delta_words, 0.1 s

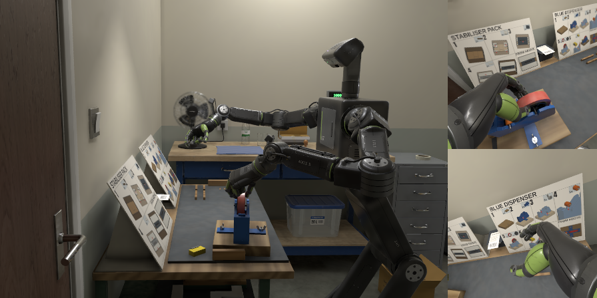R -121 291 1880, -7 59 -80, -95 22 24, 68, tips 15 5 124, 24 88 126, 7 88 126, -10 40 66, -21 39 60. L 63 378 1333, 2 87 50, 100 1 -6, 19, tips 15 -29 124, 23 -63 125, 6 -62 125, -10 -43 56, -22 -42 51. Base. Camera 556, 0 17 99, 100 -2 0

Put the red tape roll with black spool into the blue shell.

R right 0 open 1t500499500i500501500r500500500l500500500 L right 4 down 1 away 1 close 15t502482495i499509497m500509496r500500500l500500500 B500500500
